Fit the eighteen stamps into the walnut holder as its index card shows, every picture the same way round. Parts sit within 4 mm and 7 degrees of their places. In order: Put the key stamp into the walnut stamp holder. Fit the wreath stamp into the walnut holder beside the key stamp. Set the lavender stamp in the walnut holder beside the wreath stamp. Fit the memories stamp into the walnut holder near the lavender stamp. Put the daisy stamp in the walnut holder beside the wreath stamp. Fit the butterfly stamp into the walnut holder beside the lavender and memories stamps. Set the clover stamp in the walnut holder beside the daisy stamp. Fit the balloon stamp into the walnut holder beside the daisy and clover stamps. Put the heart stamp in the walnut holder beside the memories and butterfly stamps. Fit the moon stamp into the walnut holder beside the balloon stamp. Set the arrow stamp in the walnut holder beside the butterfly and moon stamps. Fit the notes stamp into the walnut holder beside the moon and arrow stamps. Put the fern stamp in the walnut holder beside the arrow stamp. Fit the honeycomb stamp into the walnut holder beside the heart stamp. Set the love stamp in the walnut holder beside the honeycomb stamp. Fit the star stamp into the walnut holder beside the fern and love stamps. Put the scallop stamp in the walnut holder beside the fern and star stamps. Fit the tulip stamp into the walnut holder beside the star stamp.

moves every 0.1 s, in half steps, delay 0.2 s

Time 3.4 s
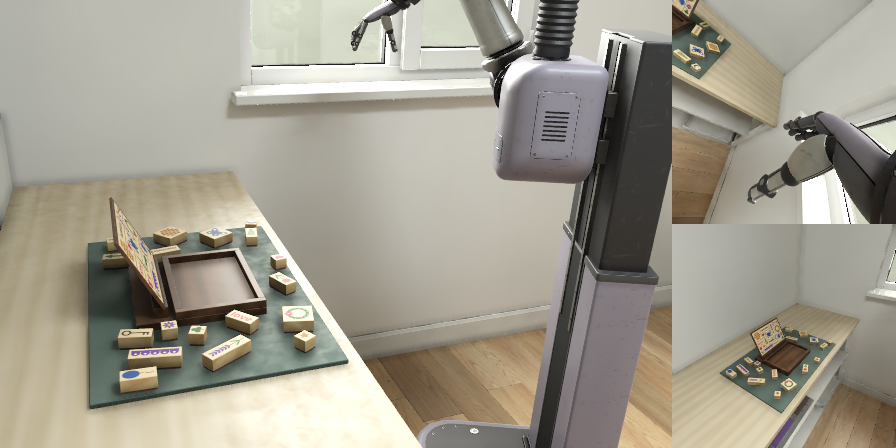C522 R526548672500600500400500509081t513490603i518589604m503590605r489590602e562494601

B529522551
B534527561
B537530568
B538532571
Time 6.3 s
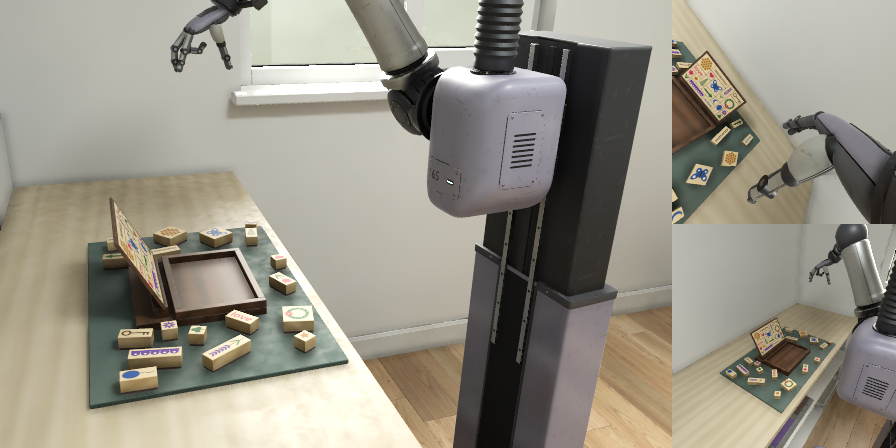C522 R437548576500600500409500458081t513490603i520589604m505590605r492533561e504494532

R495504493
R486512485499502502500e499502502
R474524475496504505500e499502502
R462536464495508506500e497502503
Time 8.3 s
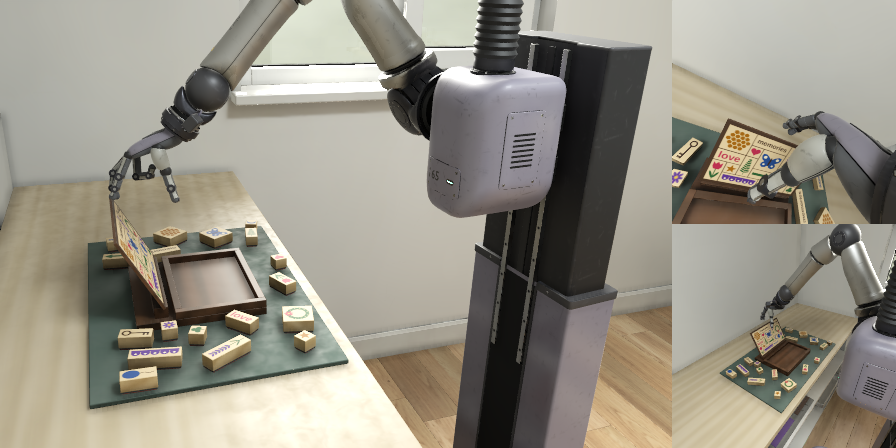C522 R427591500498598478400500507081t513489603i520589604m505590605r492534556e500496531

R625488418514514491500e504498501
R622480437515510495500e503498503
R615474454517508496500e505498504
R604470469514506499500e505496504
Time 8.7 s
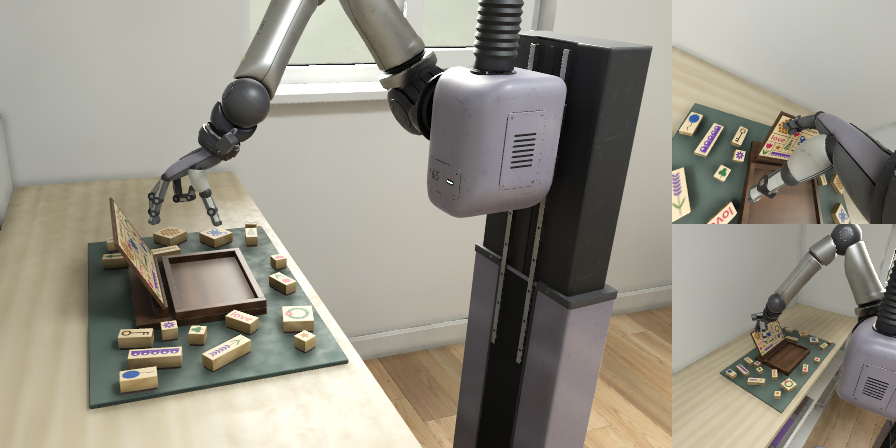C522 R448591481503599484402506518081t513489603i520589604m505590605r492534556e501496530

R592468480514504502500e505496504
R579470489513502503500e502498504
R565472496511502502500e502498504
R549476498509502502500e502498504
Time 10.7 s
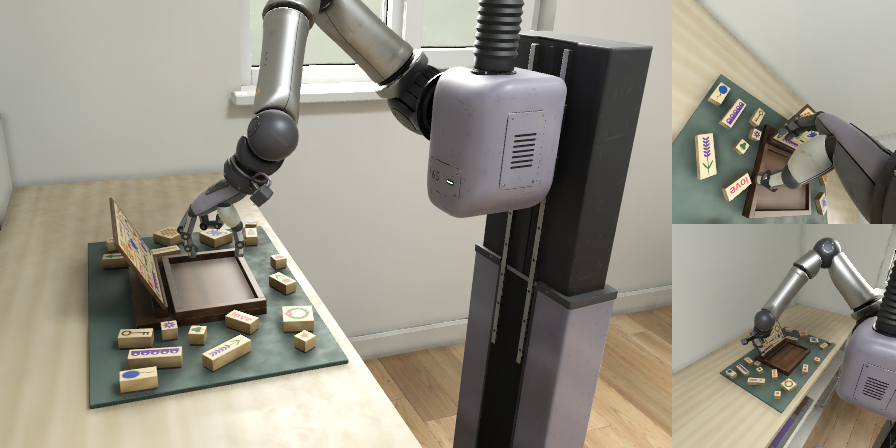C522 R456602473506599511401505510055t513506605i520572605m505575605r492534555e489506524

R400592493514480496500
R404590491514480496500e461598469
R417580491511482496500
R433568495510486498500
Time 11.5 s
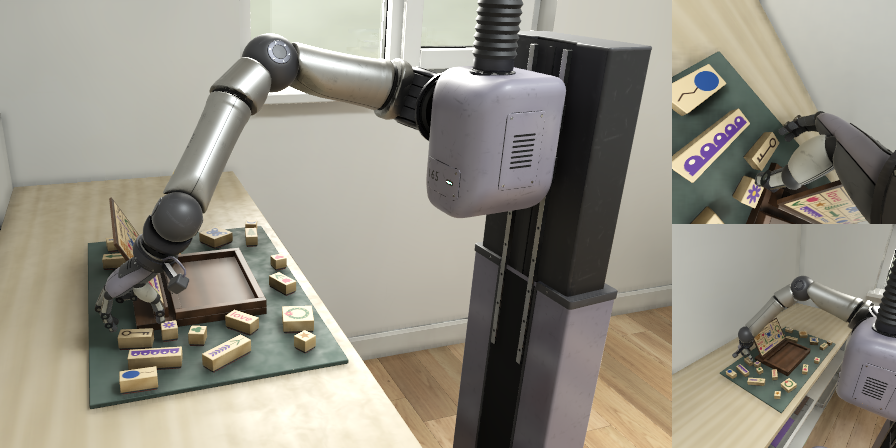C522 R426631472508596526401511490059t513504605i520575606m505575605r492534555e476536513

hold
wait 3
R504496498
hold
hold
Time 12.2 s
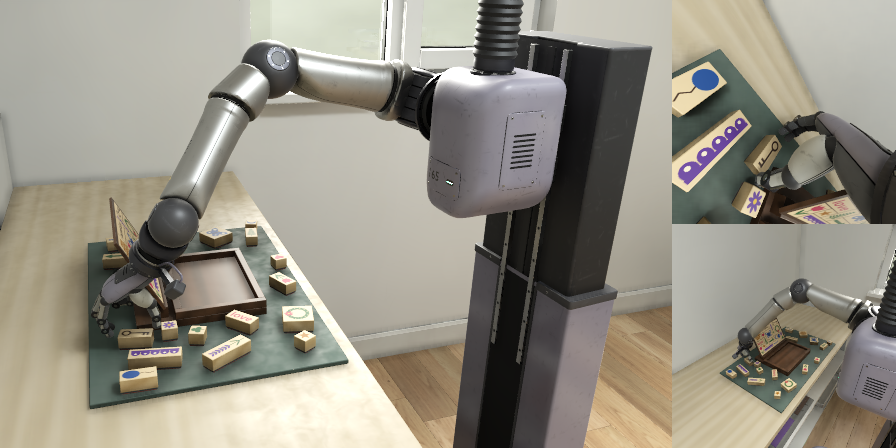C522 R425632471508596526401511489059t513504605i520575606m505575605r492534555e476539513

hold
R503508500
R503518500500500503500
R503524500
R503524500
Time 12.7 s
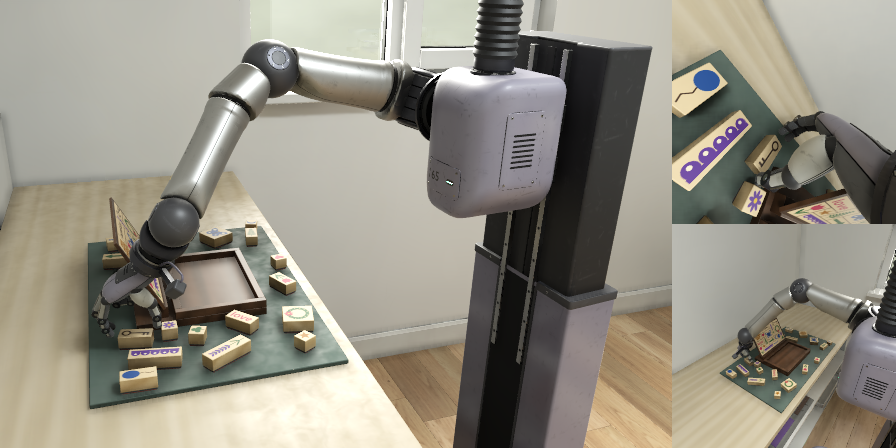C522 R425632471508596526401511489059t513504605i520575606m505575605r492534555e476539513

R503516500
Rt500503500i500497500m500496500
Rt500504500i500496500m500495500
Ri500496500m500495500
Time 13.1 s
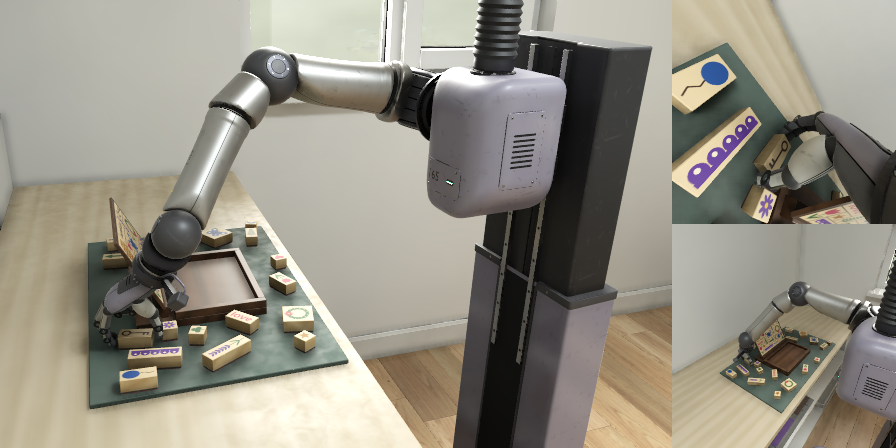C522 R425637471507596527401510489059t513504605i520575606m505575605r492534555e476542511

Rt500504500i500496500m500495500
Rt500504500i500496500m500495500
Rt500499500i500495500m500499500
Rt500499500i500500499
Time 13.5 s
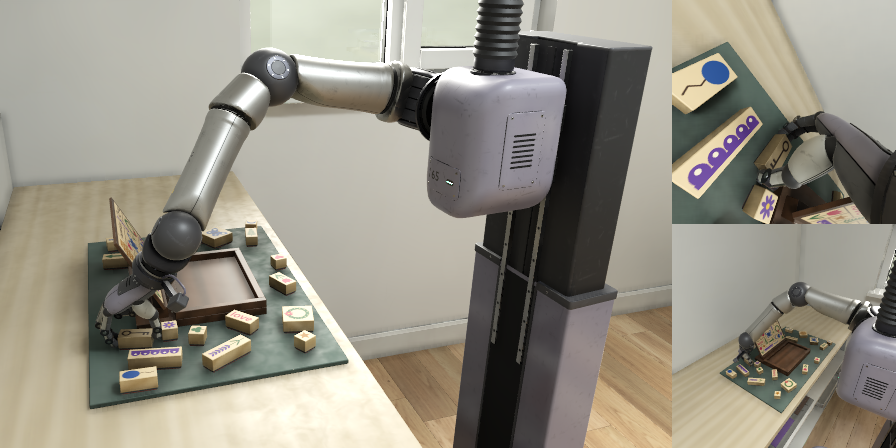C522 R425637471507596526401510489050t513507605i520570606m505569605r492534555e476542511

Rt500505500i500499500m500498500r500500499
Rt500509500m500497499r500500497
Rt500508499i500498500
Ri500497500m500496499
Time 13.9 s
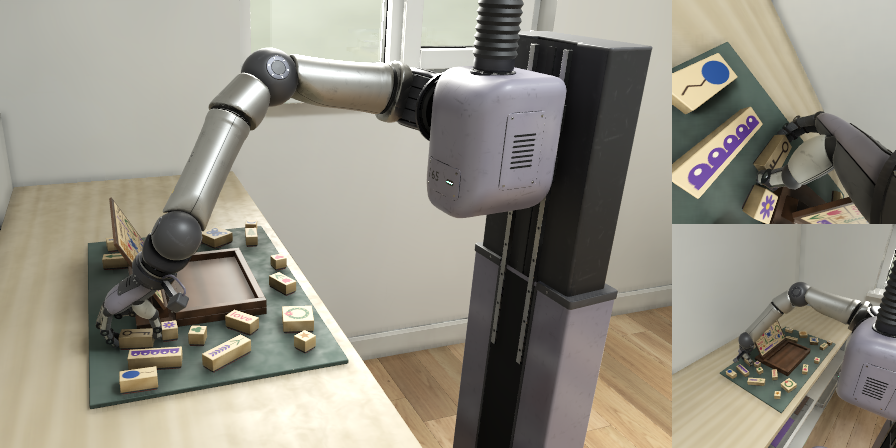C522 R425637471507596526401510489049t513507605i520569605m505569606r492534555e476542511

R501484498i500496500r500500498
R503468500500498500500t500505500r500500498
R513444503500492500500r500500498e502454525
R525428508500482500500e505434536
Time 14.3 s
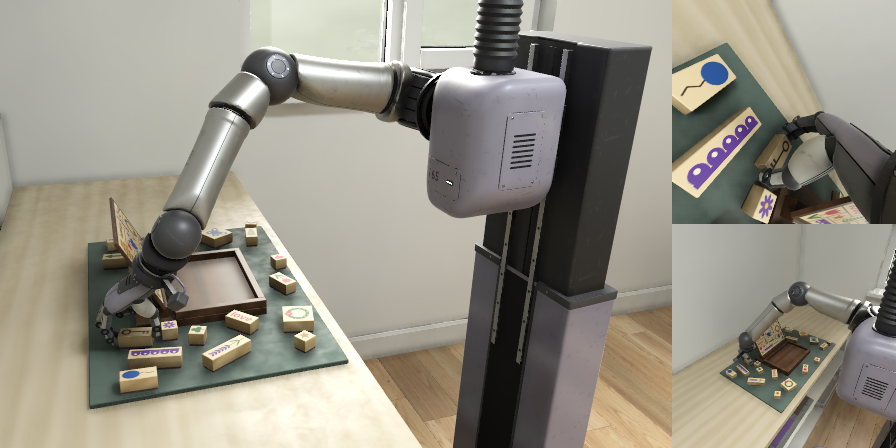C522 R425636471507596526401510489048t513508604i520569605m505568605r492534552e476541511

R545424515500466500500t501507500r500501498e512416550
R562430523500452500500e517414560
R569444534501442498500e519420572
R564458545501436498500e517436584
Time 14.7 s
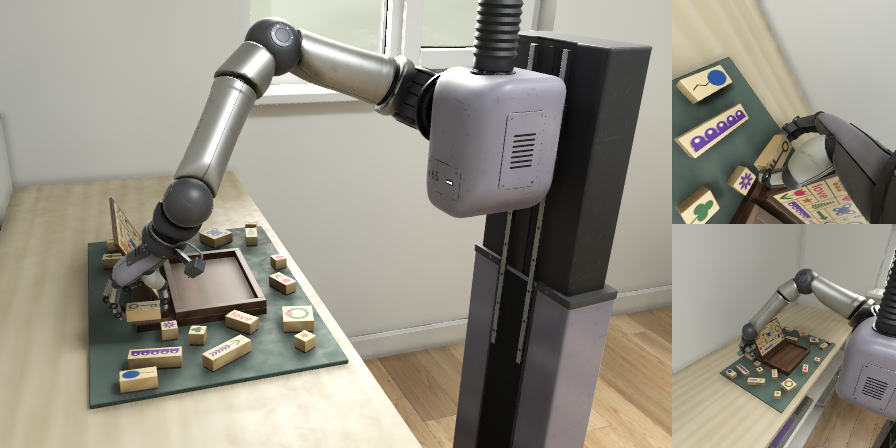C522 R430624473503596527404510475048t513508604i520568606m505568605r492535550e477531517

R545472561500434500500
R529484570500432500500
R511494581500434500500
R497502588501436498500
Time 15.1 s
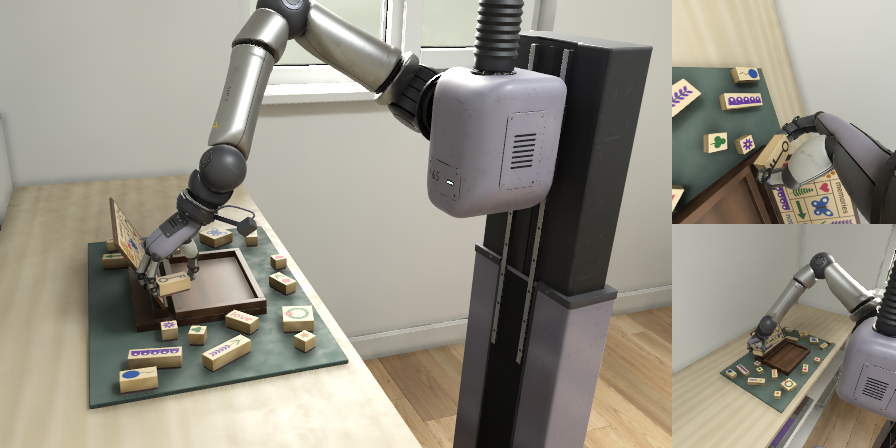C522 R439617482492596526421510440048t513508604i520568606m505568605r492535549e480518531

R488506590501438498500
R483508592500438500500
R481508592500438500500
R479508594500438500500
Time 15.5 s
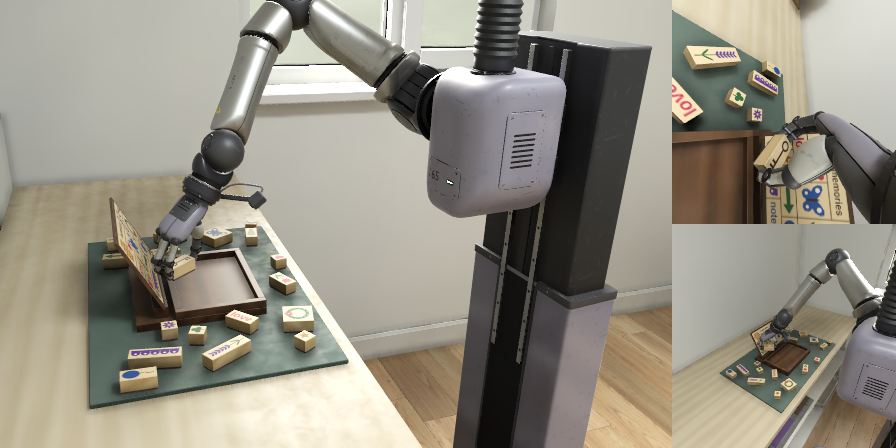C522 R438617498483596521451510414048t513508604i520568606m505568605r492535549e482516548

R478508595502438501500e502502515
R479510594502438501500e497512516
R481512595501440498500e489520506
R482514591501442498500e481526494
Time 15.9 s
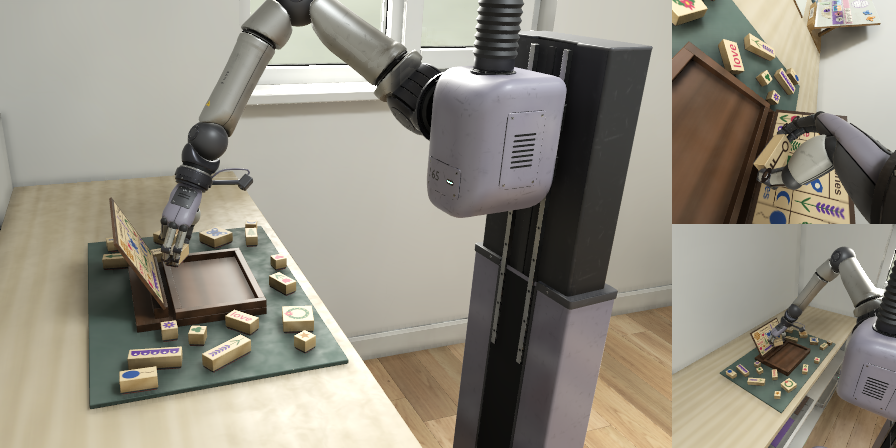C522 R434619514475596513487510401048t513508604i520568606m505568605r492535549e484514553

R484516579501448498500e478530489
R487520563500458500500e476534487
R493522542500472500500e479532487
R496522523500484500500e484526491
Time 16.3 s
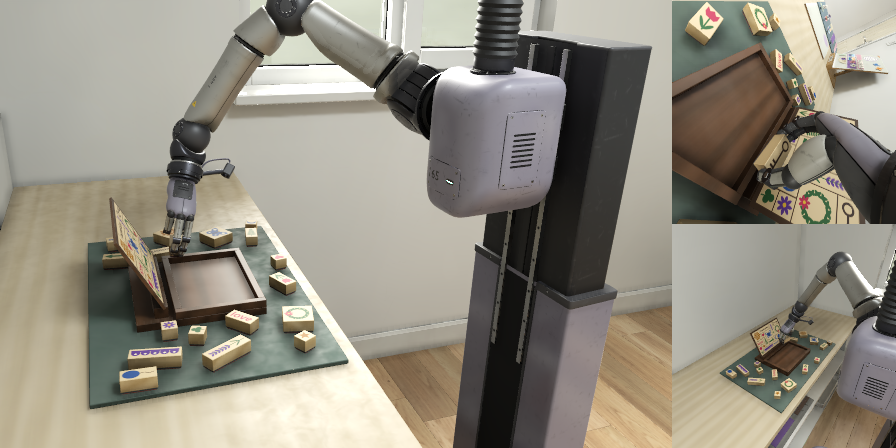C522 R430622530473596504522510403048t513508604i520568606m505568605r492535549e482519554

Re490516494
R502506501
hold
hold
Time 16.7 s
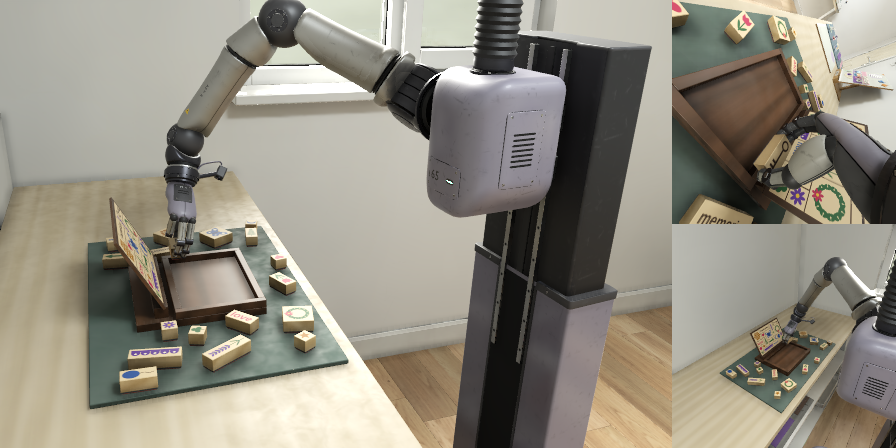C522 R429625534473596501532510406048t513508604i520568606m505568605r492535549e479524552

hold
R501502498
R503506497
R503512497
R501516498
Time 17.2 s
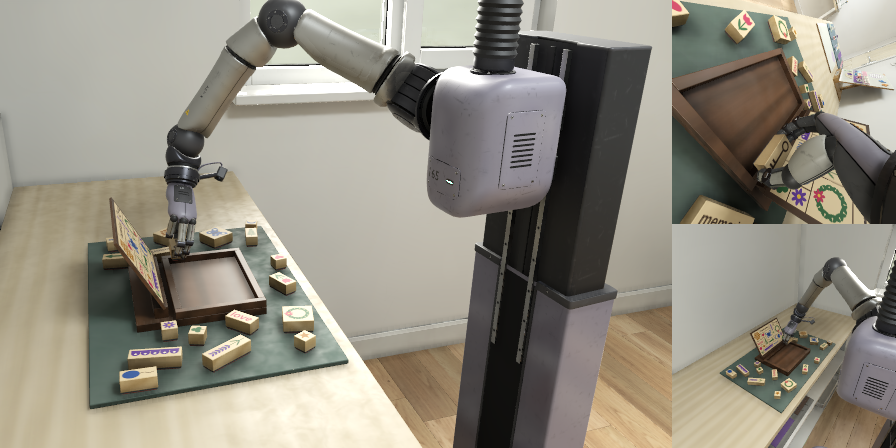C522 R429626534473596501532510406048t513508604i520568606m505568605r492535549e478524552

R503520500
R503524500
R501524498
R500520500
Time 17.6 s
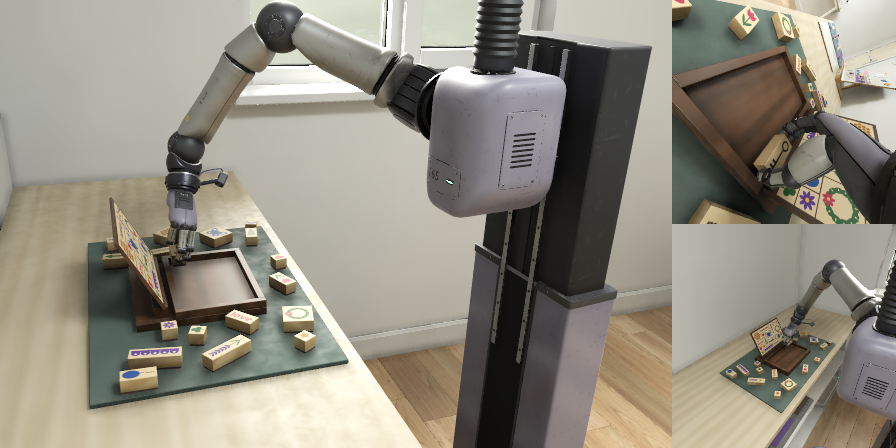C522 R430629534473596501532510406048t513508604i520568606m505568605r492535549e477526552

R497512500
R496504502
hold
hold
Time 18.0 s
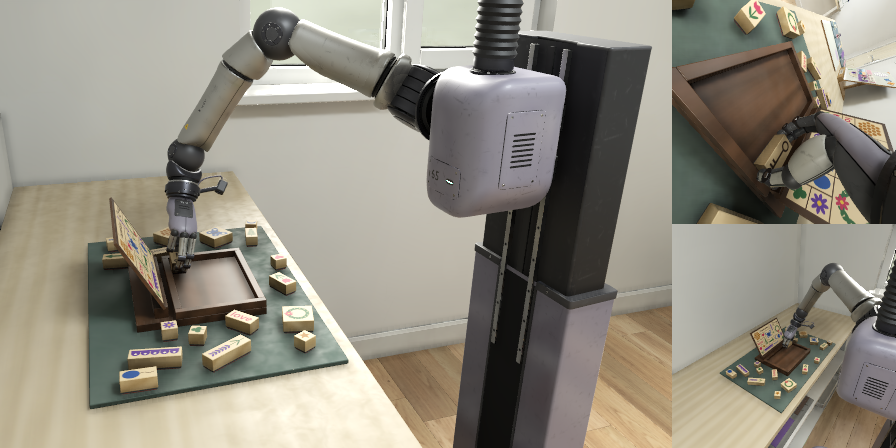C522 R429633534473596501532510406048t513508604i520568606m505568605r492535549e476529552

R500498500
Rt499506500m500497500
hold
Rt499505500i500498500m500498500
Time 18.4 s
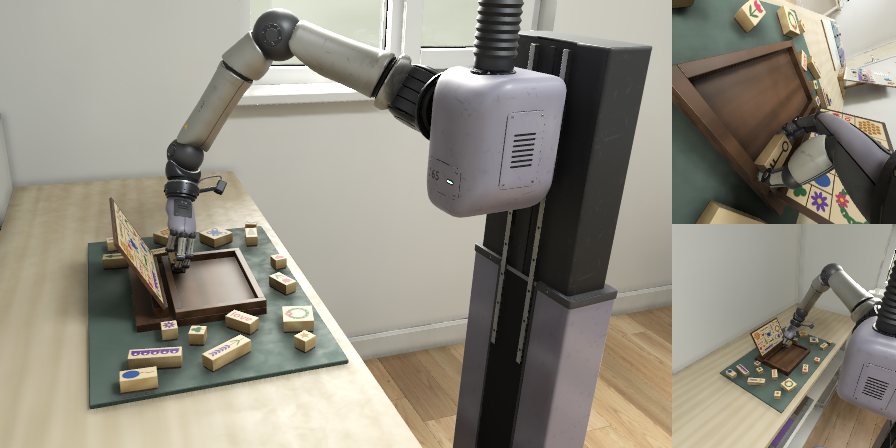C522 R429633535473596501532510406048t513508604i520568606m505568605r492535549e476530552

Rt500502500i500499500m500499500
Rt501499500i500501500m500501500
Rt501498500i500502500m500502500
Rt501497500i500504500m500503500
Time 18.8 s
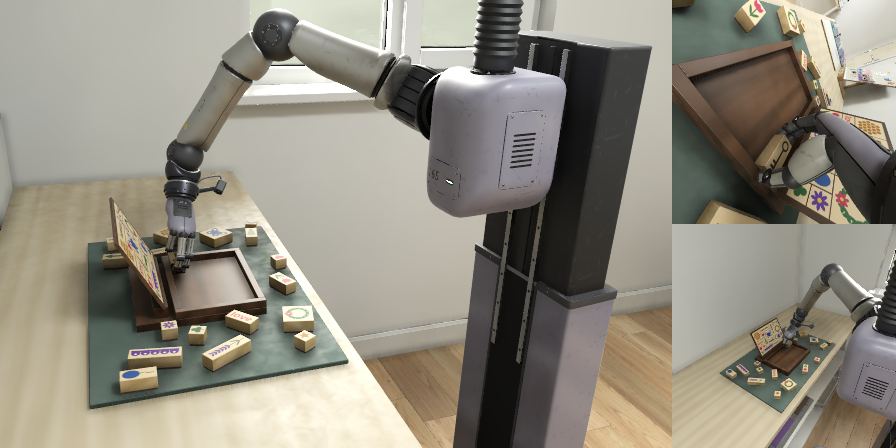C522 R429633535473596501532510406049t512507605i520569606m505569606r492535549e476530552

Rt500496500i500505500m500504500
Rt500497500m500505500r500500501
Ri500503500r500499504
R501496498r500499505
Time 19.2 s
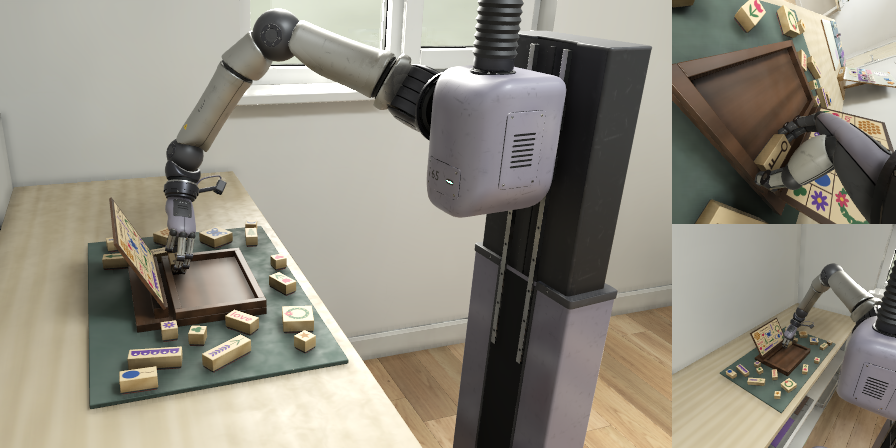C522 R429633535473596501532510406056t513504605i520573606m505572606r492535549e476530552

R501486498
R505474497r500500503
R519464487500502500500t499501500
R538462472500504497500t499499500i500502500m500502500
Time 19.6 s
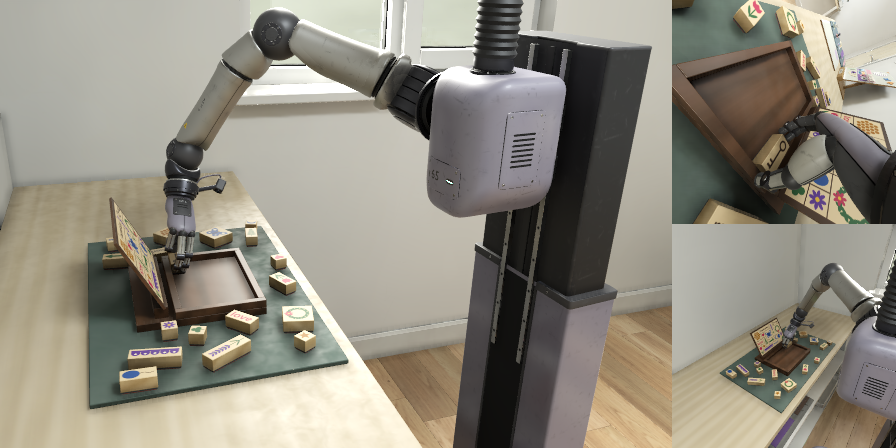C522 R429632535473596501531510406060t513503605i520575606m505575606r492534554e476529551

R563470452499506492500e524450494
R586480435501508487500e524452491
R601492424499510486500t500499500
R608500419499512486500
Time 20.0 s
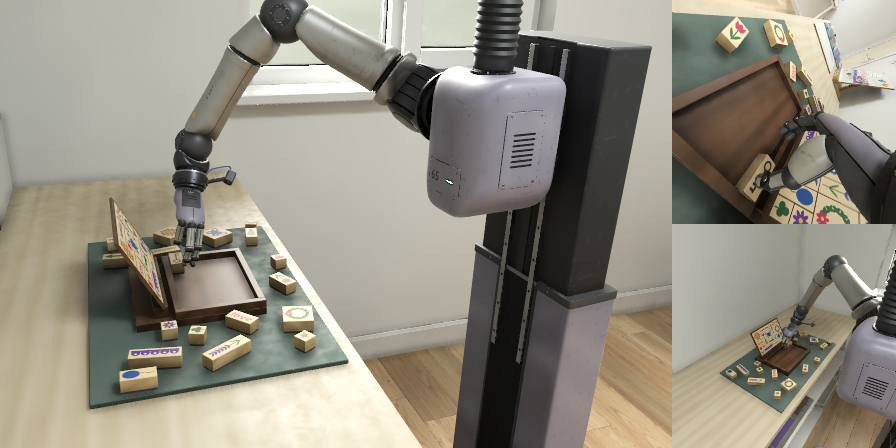C522 R436626529475597502529509405062t512502605i520577606m505577606r492534555e479522551

R608504419498512485500
R608506419498512485500
R608506419498512485500e504500514
R609506420498512485500
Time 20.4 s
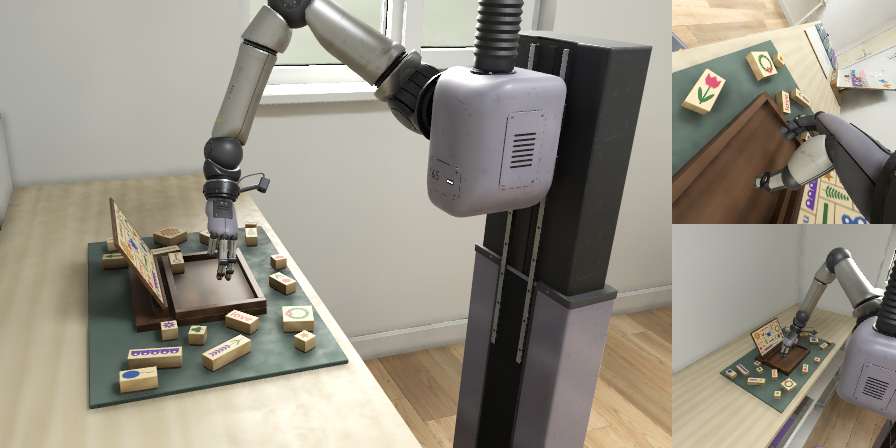C522 R455626515484599502523506403063t512502605i520577606m505577606r492534555e483515549

R607506421496510486500
R604508424496510486500
R590510433496508486500
R573510447496508489500
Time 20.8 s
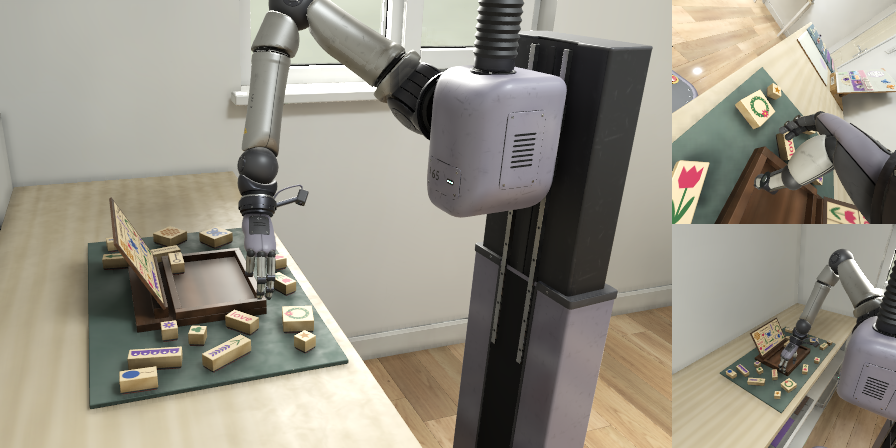C522 R475628500493600502516503401063t512502605i520577606m505577606r492534555e483516553

R550510464e489580555
R530510478498504496500e494558534
R513506488e497530513
Re499514507
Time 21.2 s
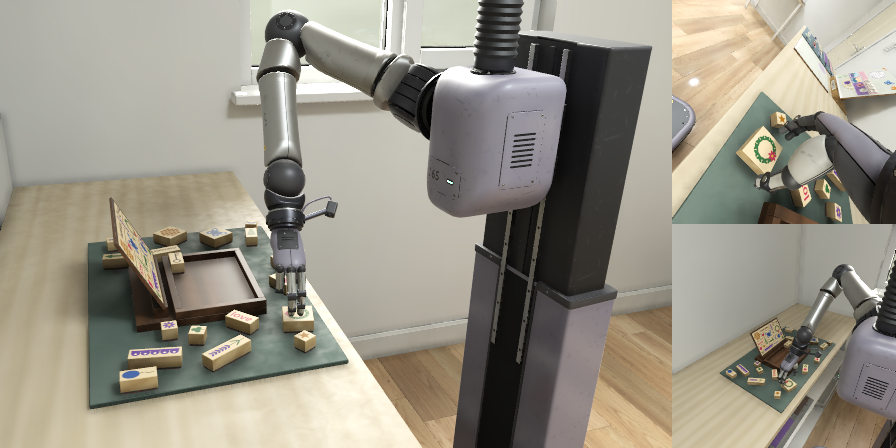C522 R487630492499600500512500401063t512502605i520577606m505577606r492534555e480531564

hold
hold
hold
hold
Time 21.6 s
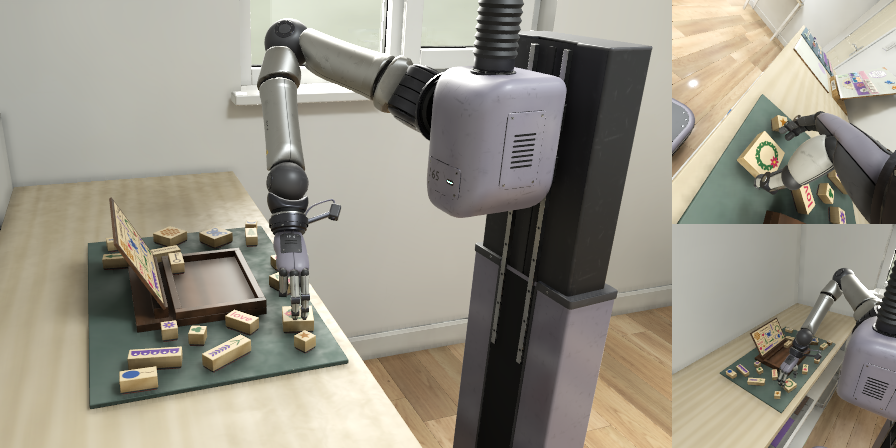C522 R488630491500600500511500401063t512502605i520577606m505577606r492534555e480535566

R501500498
hold
hold
R501500498
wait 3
R501510498
R501518498
R501524498
R501524498
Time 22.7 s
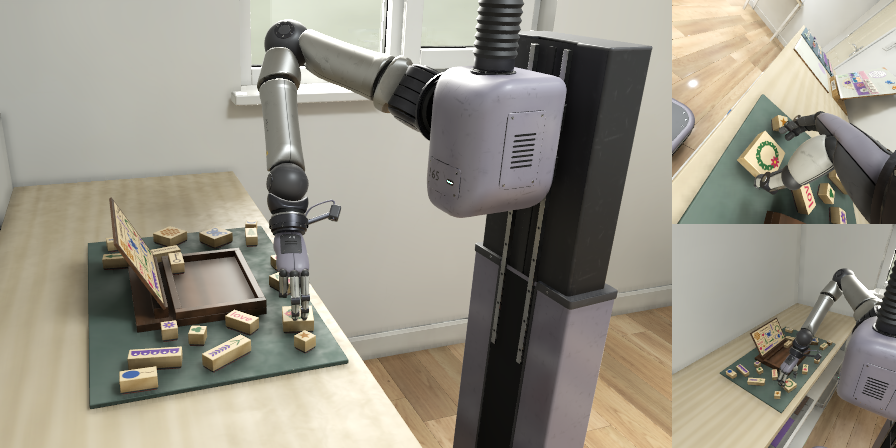C522 R488631491500600500511500401063t512502605i520577606m505577606r492534555e479536566

R501518498
Rt500504500i500497500m500496500
Rt500505500m500495500
Ri500497500
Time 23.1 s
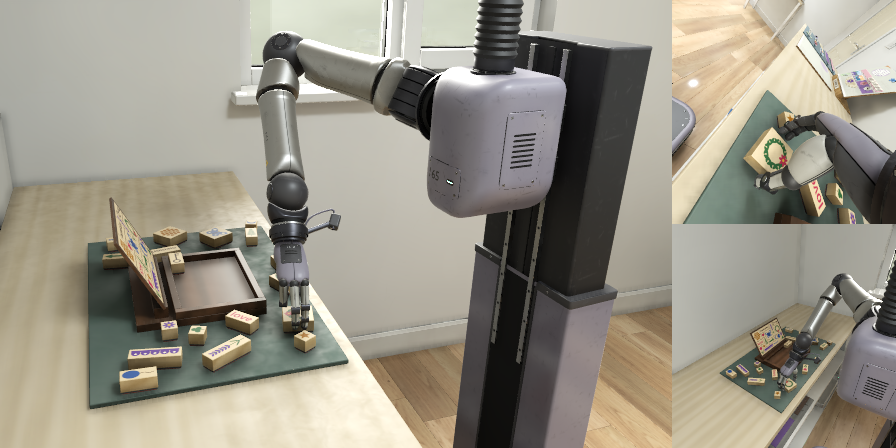C522 R488635490500600500511500401063t512502605i520577606m505577606r492534555e478541567

Rt500504500i500496500m500495500
Rt500504500m500495500
Rt500504500i500496500m500495500
Rt500504500i500496500m500495500
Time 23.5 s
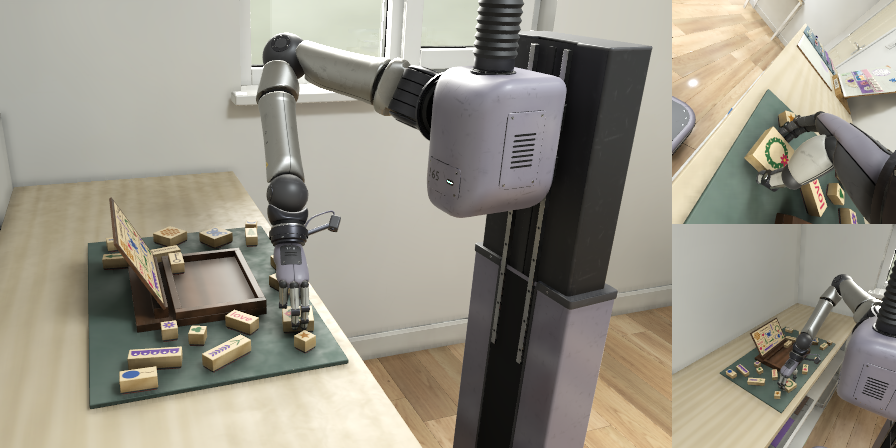C522 R488636491500600500511500401054t512506605i520573606m505572606r492534555e478541567

Rt500499500i500496500m500500499
Ri500496500
Rt500503500i499500500m500498500
Rt500509500i499499500m500495500r500500498
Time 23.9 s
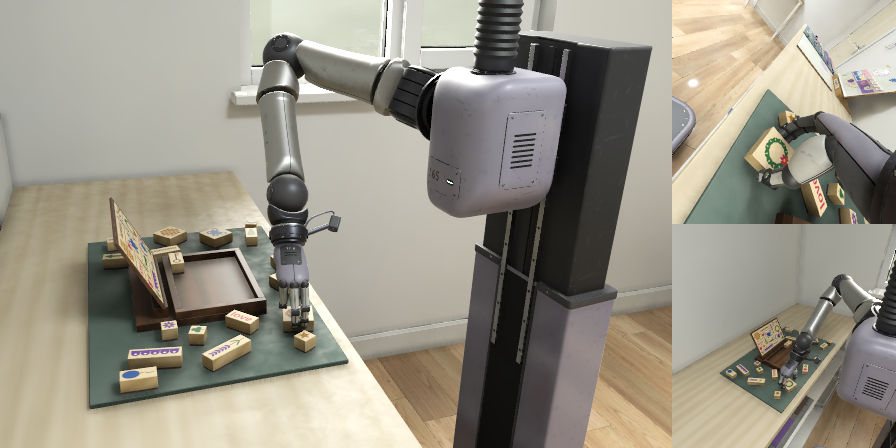C522 R488636491500600500511500401049t513507605i520569606m505568606r492534555e478541567

hold
Ri500498499r500500498
Rr500500498
R501498498i500497500r500500498
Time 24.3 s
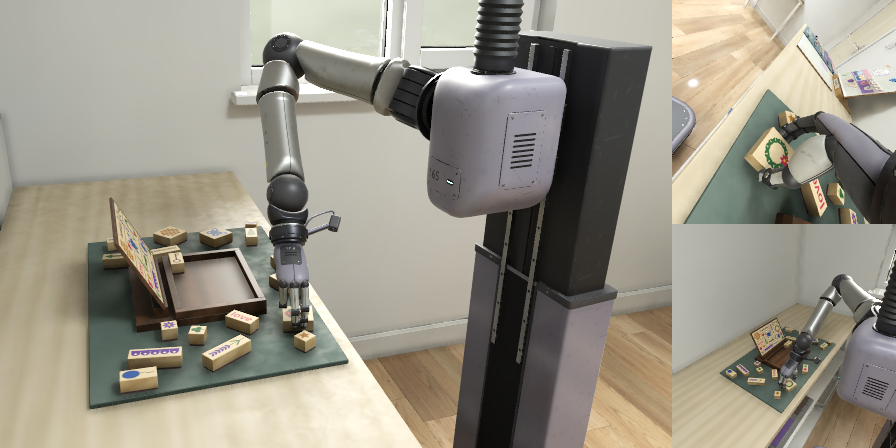C522 R488636491500600500511500401048t513508605i520569606m505568606r492534553e478541567

R501486498r500500498
R500470500502502501500e507468498
R496454502502508501500r500500498e515458508
R491444508500518500500e527464529
R480450520500536500500e541500568
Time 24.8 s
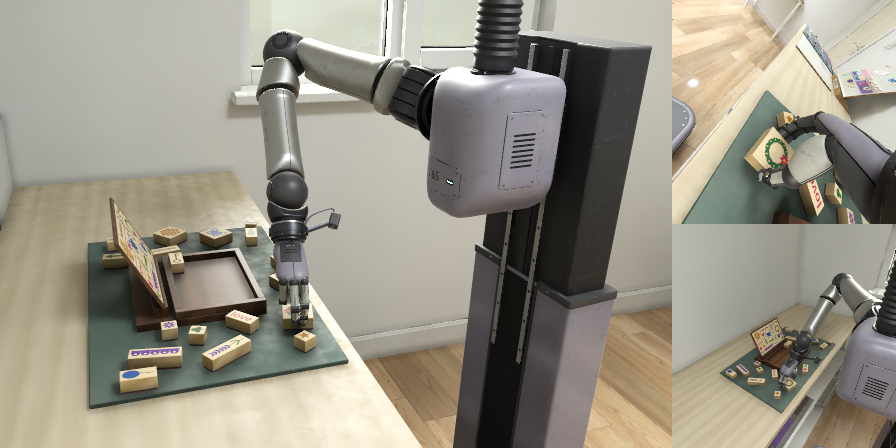C522 R488634491500600500511500401048t512508605i520569606m505568606r492534551e479539567

R471464530500552500500e553540594
R463478537500564500500m500495499r500501499e557564595
R459488538500570500500e555566577
R459494538500572500500
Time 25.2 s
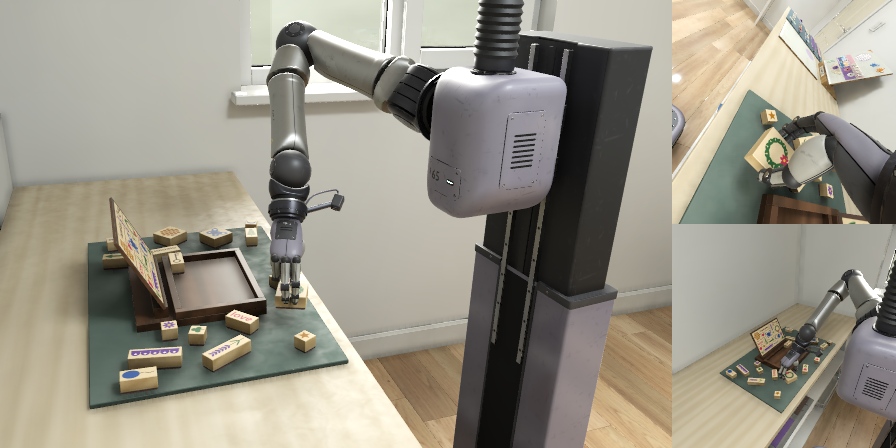C522 R485625494500600500492500400048t512508605i520569606m505568606r492534550e485538577

R459496538502572501500
R457498540502572501500
R456498538502572501500
R456498538499572502500
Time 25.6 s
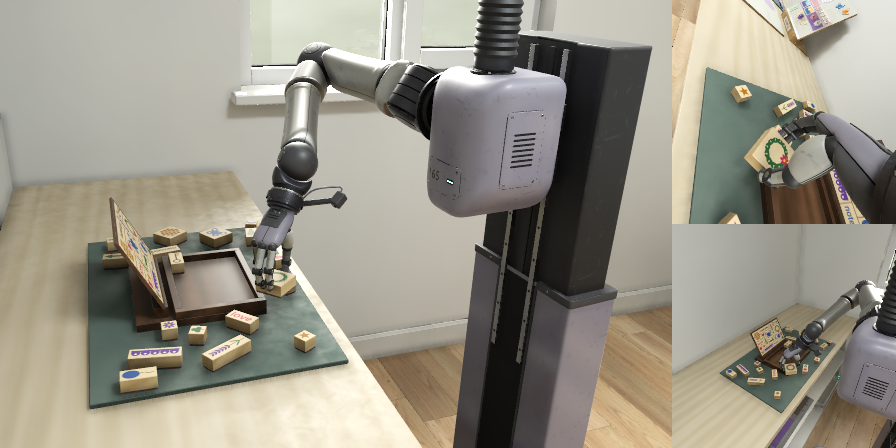C522 R477624501500600500450500413047t512508605i520569606m505568606r492535549e494548589

R459496538499572502500
R459496538500572500500
R459496538500572500500
R457498540500572500500
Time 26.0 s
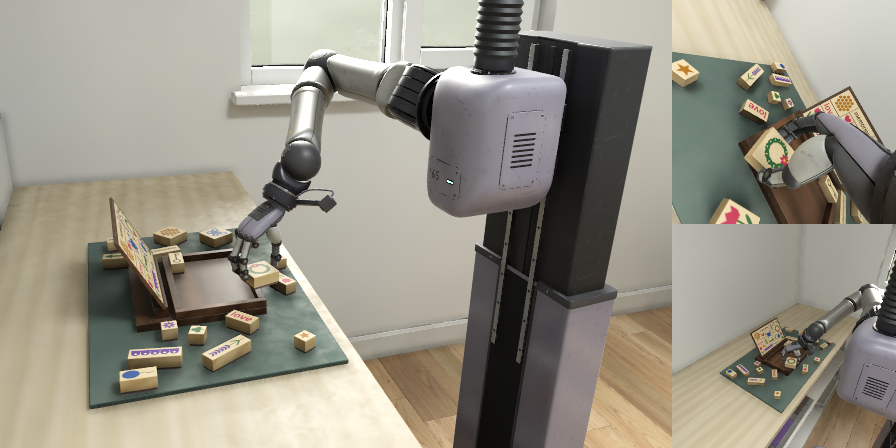C522 R469624508500600500417500444047t512508605i520569606m505568606r492535549e497551591

R457498540500572500500
R457496540502572501500
R459496538502572501500
R459498538502572501500
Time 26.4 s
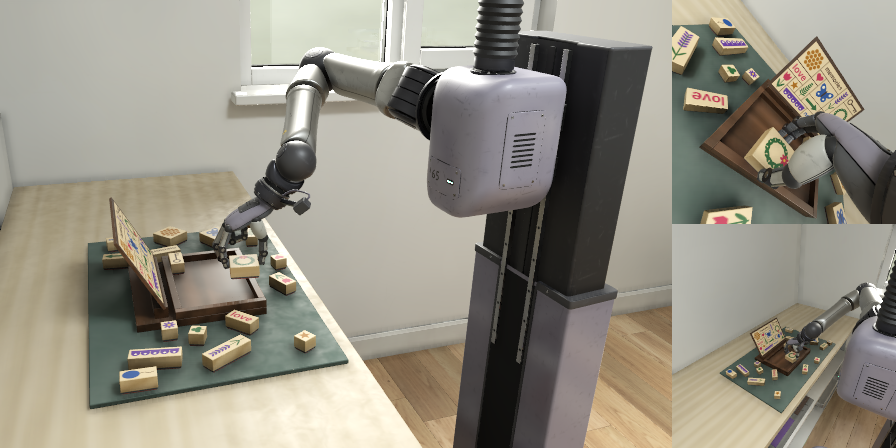C522 R462623516501600500401500485047t512508605i520569606m505568606r492535549e494550589

R457498537500572500500
R456496538500572500500
R457496540500572500500
R459496538500572500500
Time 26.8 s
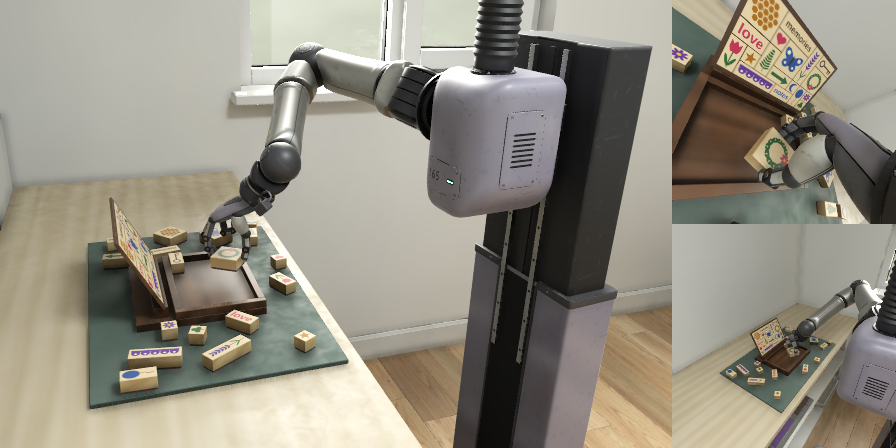C522 R454623523500600500405500530047t512508605i520569606m505568606r492535549e489547584

R459496538500570500500
R459498538502570501500e480500474
R461498538503568500500e481504476
R467500532500560500500
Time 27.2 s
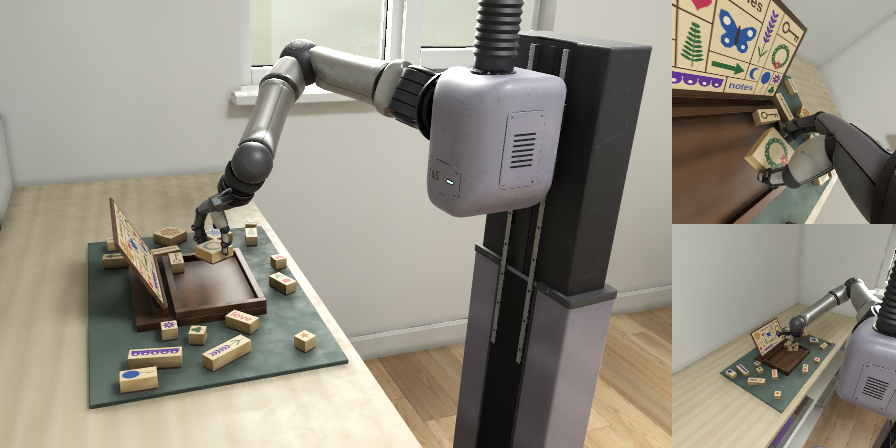C522 R446623530500600499427501568047t512508605i520569606m505568606r492535549e485545578

R472502526500548500500
R481506518500534500500
R488508511502520501500
R496506505502510501500
